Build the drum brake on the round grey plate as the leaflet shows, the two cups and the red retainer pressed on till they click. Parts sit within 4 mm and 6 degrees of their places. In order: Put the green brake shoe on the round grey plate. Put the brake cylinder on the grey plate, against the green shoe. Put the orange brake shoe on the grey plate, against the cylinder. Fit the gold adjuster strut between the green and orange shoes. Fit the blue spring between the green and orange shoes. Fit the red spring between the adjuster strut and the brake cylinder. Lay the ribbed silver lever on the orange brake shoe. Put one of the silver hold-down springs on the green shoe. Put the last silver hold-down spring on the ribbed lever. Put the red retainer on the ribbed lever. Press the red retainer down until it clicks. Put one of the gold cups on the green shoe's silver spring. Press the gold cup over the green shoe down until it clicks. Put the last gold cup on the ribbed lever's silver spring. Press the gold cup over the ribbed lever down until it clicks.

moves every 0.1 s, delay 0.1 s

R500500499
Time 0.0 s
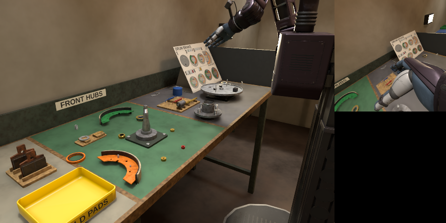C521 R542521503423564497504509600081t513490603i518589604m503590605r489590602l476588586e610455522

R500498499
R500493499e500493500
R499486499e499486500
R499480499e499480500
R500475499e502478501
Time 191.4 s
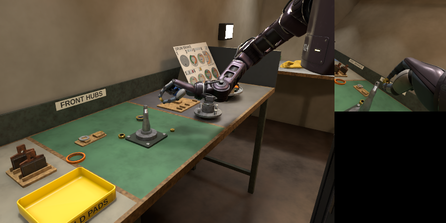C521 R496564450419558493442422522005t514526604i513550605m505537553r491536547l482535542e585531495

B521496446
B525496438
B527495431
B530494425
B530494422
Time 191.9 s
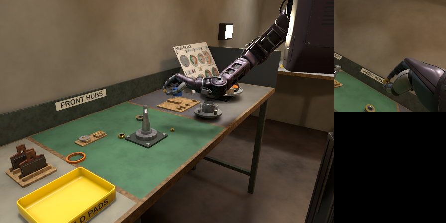C521 R501564483419558513449422536005t513526604i513550605m505537553r491536547l482535542e599531505

B532494419
B532493418
B531493421
B529494425
B528495429
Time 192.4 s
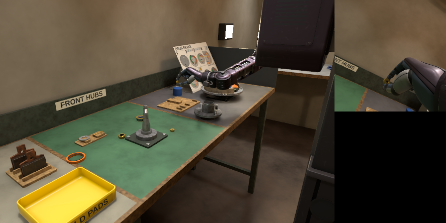C521 R515564516426558533460422548005t513526604i513550605m505537553r491536547l482535542e614531510

B525495436
B521496445
B518497454
B514498464
B510498476
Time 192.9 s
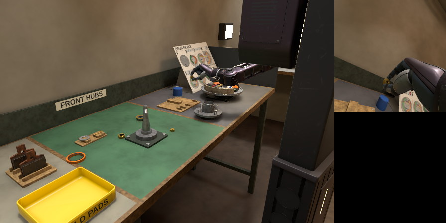C521 R534564539435558549472422556005t513526604i513550605m505537553r491536547l482535542e631531512

B505499487
hold
hold
hold
hold
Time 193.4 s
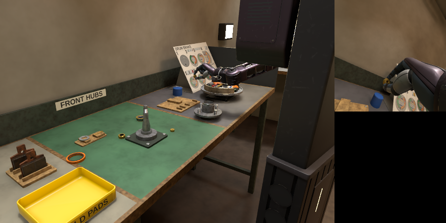C521 R536564541436558550473422556005t513526604i513550605m505537553r491536547l482535542e632531512

hold
R505500504495502494500
R511499509490505488500
R520499516485508481500
R528502522480509477500
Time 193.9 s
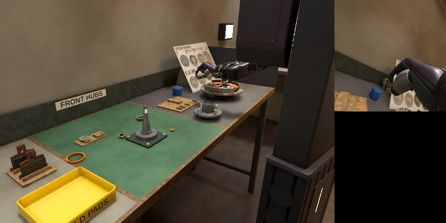C521 R541564545448572546466434567005t513526604i513550605m505537553r491536547l482535542e635526514

R535504525476510475500
R538506526474511475500
R536507523474511477500
R531508520476510480500t502510497i501491497e499476509
R522509513480507485500e495486507
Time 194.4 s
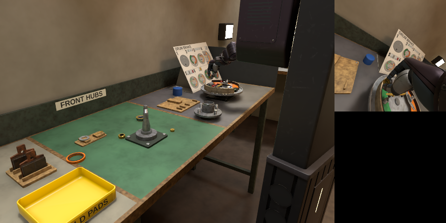C521 R558568555486597517463479590005t513526604i513550605m505537553r491536547l482535542e639513518

R514510507486505490500e493495505
R507507502492503494500
R502504501
R500501500499500499500
hold
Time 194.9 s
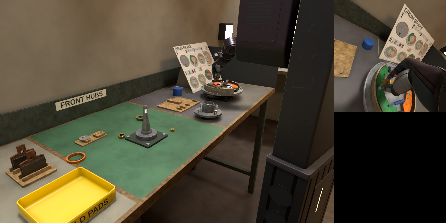C521 R564571558499600500467500594005t513526604i513550605m505537553r491536547l482535542e636509521

hold
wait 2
R503505501500501499500
R506511502
R505513502
R502512500
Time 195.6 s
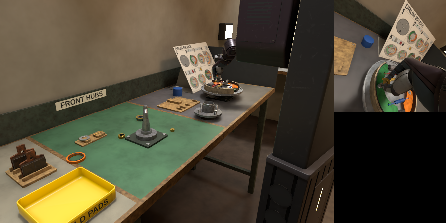C521 R566575559500600500468500595005t513526604i513550605m505537553r491536547l482535542e636510520

R500511499
R499510499
R499506499
hold
hold
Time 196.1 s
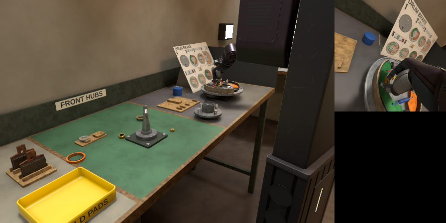C521 R566579559500600500468500595005t513527604i513551605m505537553r491536547l482535542e636512520

Rt501507498i501493498
Rt500502499i500497499
Rt500499500i500501500
Rt500497500i500503500
Rt500495500i500504500
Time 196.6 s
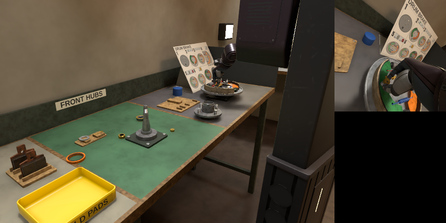C521 R566579559500600500468500595007t513525604i513553606m505537553r491536547l482535542e636512520

Rt500496500
Rt500498500i500503500m500500502r500500501l500500501
Rr500499503l500499503
Rm500499506r501497504l501498505
R499496499m500498505r500498505l500499503
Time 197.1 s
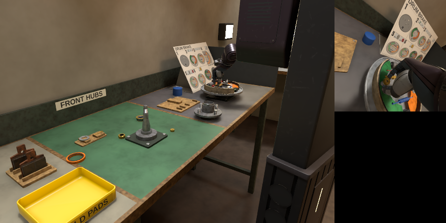C521 R566579559500600500468500595013t513522604i513557605m505537555r491535549l482534544e636512520

R499493499r500499503
R500491500m500500503l500500501
R500491500m500500502r500500502
R499494500l500500501
R499497499m500501501r500500502l500500501
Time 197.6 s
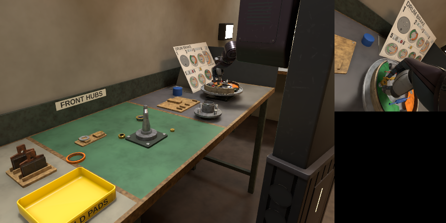C521 R566576560500600500468500595012t513522604i513557605m505535561r492534553l482533547e636511520

Rm500501501r500500502l500500501
Rt500504500i500495500m500501501l501499502
R500500499
Rt500504500i500494500
Rt499503500i500494500
Rt499503500i500494500
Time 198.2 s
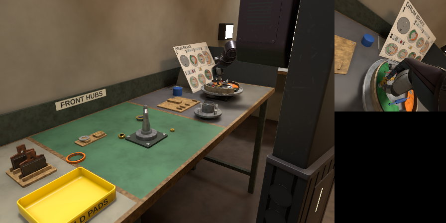C521 R566576559500600500468500595007t513525604i513552606m505537562r492534555l482533550e636511520

Rt500503500i501494500
Rt500504500i501494499
Rt500504500i501495499
Rt500504500
Rt500504500
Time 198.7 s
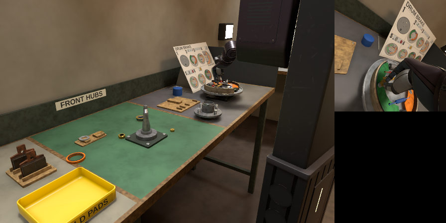C521 R566576559500600500468500595000t513531604i514543605m505537562r492534555l482533550e636511520

Rt500504500i500499500
R499500499t500505500
Rt500503499i500497499
R499501499t501508497i501491497m500500499r500500498l500500499
Rt501505498i501494498m500500497l500500498
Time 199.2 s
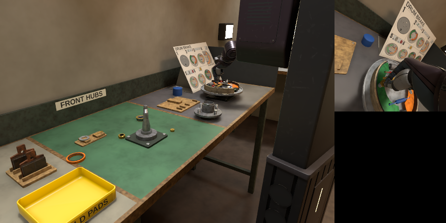C521 R566576560500600500468500595000t512534605i514543605m505537562r492534555l482533550e636511520

R500501499r500500497
Rm500500497l500501498
Rm500500498r500501498
R499500499
R499503499m500500499r500501499
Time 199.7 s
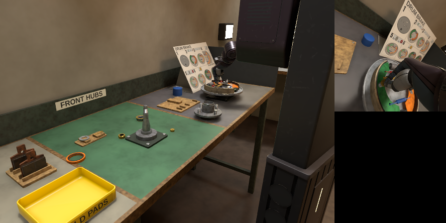C521 R566576560500600500468500595000t513534604i514543605m505537558r492534552l482534547e636511520

R499506499t500504498i501496498
R500509499
R500513499t501508497i502492497
R500516499t501512496i502488496m500500498r500501498l500501498
R500519499r500500498
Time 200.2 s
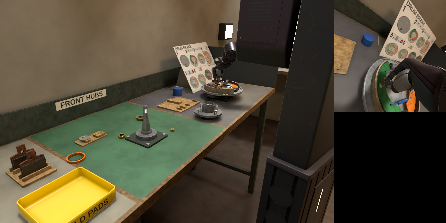C521 R566577560499600501468499595000t513533604i515542605m505537557r492535551l482534547e636512520

R500522499t501513496i501488495m500500497r500500498
R500523500r500500498l500501498
Rm500501498
R498503504499500500500r500501498
Rm500501499
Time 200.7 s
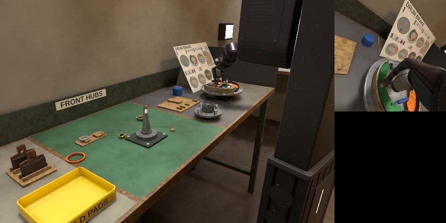C521 R566577559499600500468499595000t512535604i515542605m505538553r492535548l481535543e636512520

hold
hold
R500503498501500499500
hold
R500502499t502503499i499496498m500500499l500500499
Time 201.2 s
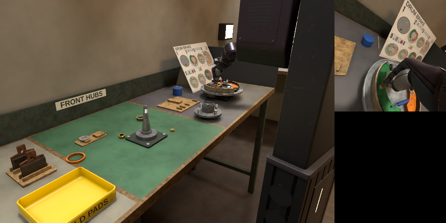C521 R565577560499600501468499595000t511536604i515542605m505538553r492536547l481535543e636512520

R502500497499500498500i500497499m500499501r500500501l501499501
R502499497t501501499i500498499m500499502
Rt501493500i500505500m500499505r500498502l500500501
R500499498t501485500i499513500m500499507r500498505l500499503
Rt501485500i499516500m500500507r500499504l501498504
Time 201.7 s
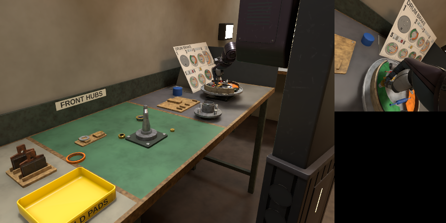C521 R566577560501600500468500595000t512533604i514545605m505537556r492535549l482535544e636512520

Ri499512500r500500503l500498505
R499500499i499505500r500500502
R499502499t500498501
R499504498r500500502l500500501
R500505498t500501501
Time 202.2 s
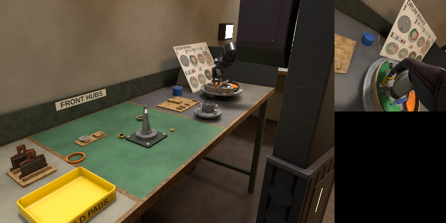C521 R566578560501600500468500595017t512519604i513559606m505537562r492534554l482533549e636512520

R500505498t500501500
R499504499i500499500r500500501
R499502499
hold
Rt500505500i500494500
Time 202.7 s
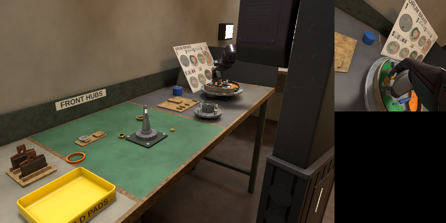C521 R566580559501600500468500595015t512520604i513559606m505537562r492534555l482533550e635513520

hold
Rt500505500i500494500
Rt500504500i500493500
Rt500504500i500493500
Rt500502500i500498499
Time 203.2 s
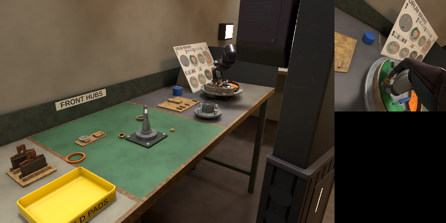C521 R566580560500600500468500595006t513525605i513551607m505537562r492534555l482533550e635513520

Rt500503499i501495498r500500499
Rm500500498r500500498l501501499
Rl501501498
R500498499r500500498
R500496498
R499495499
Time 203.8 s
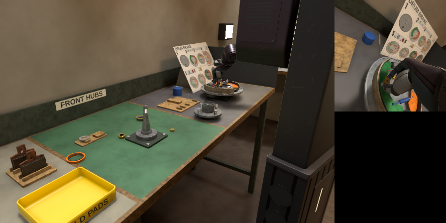C521 R566579560501600500468500595006t513526604i513551606m505537560r492534553l482533548e635513520

R499494499
R499493498
R500494498
R500497498i500497499m500500499
hold
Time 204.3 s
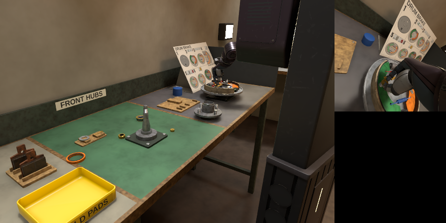C521 R566577559501600500468500595001t513528604i514547605m505537560r492534553l482533548e636512520

Ri500499500
Rt500503501i500498501m500500503r500500503l500499502
hold
Rt500504500i500497500
Rt500506500i501497500
R497497497502497501500t500489500i499511500
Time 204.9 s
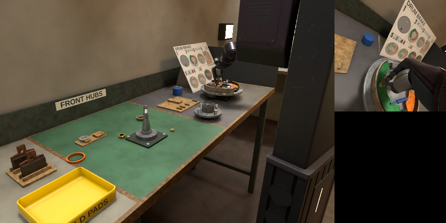C521 R566577559501600500468500595000t513532605i514544605m506537562r492534556l482533550e636512520

R492491493506494504500i499515500
R484491484512489508500
R473495472518484513500
R463500460521480517500
R456503452522478519500e497527490
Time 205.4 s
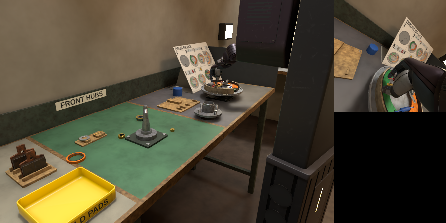C521 R558574552486597518453477585015t513520605i513558605m506537562r492534556l482532550e639516517

R455505447518478518500t500501500i500499500e491531490
R454506444513477515500e487532491
R457507444508478509500t499500500i499500500e483529493
R459507444504478504500t500499500i500501500e479523496
R461508443502478501500e476519498
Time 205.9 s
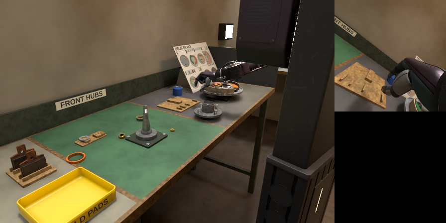C521 R537576528455584529437447557014t513521605i513558606m506537562r492534556l482532550e633528514

R464508441501478500500e474518499
R466508439500478498500e471516500
R469508438499478494500e466511503
R470508437499478488500e453503509
R471509436499477479500e436492516
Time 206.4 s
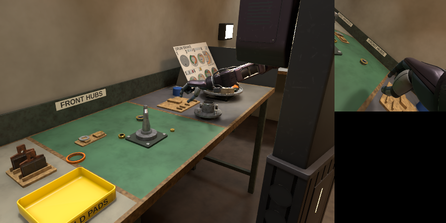C521 R518581497449585511419448528016t513520605i513559606m506537562r492534556l482532550e619537513

R475510439500477472500e423482516
R480512445501478469500e416474510
R486513457502481473500
R492513471502485480500
R496510483501491488500
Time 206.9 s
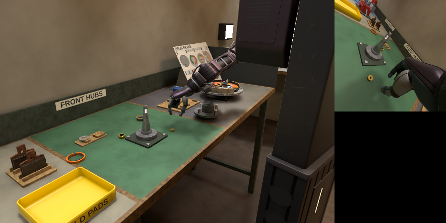C521 R508588467492600500401492490016t513520605i513559606m506537562r492534556l482532550e578528517

R499506491501495494500
hold
R500501499
hold
hold
hold
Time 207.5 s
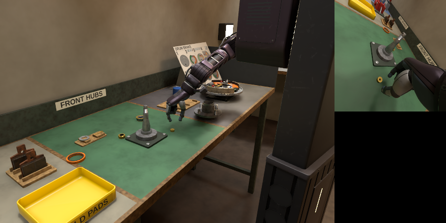C521 R507590464500600501401500484016t513520605i513559606m506537562r492534556l482532550e574527516

hold
R495507495
R491514491499501499500
R492517491
R495515495
R498514498
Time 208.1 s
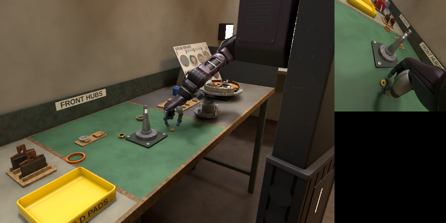C521 R505596462501600500401501485016t513520605i513559606m506537562r492534556l482532550e571531513

R499513499
R500508499
R500503499
R500501499
Rt500506500i500495500
hold
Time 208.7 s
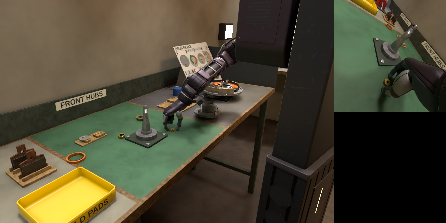C521 R504600462500600500401500485015t513520605i513559605m506537562r492534556l482532550e572533511

Rt500506500i500494500
Rt500505500i500493500
Rt500505500i501493500
Rt500505500i501492500
Rt500502499i501494498
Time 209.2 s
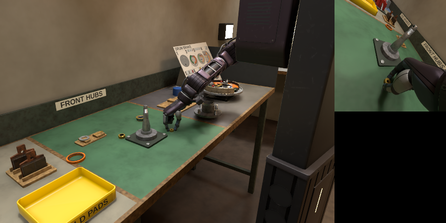C521 R504599461500600500401500485005t513528605i513554607m506537562r492534556l482532550e572533511

Rt500506498i501490497m500500499r500500499
Rt501510496i502488495m500500497r500500497l500500498
R501497500i502489497l501500498
R501493500t501511497m500500497l501500498
R500489499t501510497m500500497r500500498l501500498
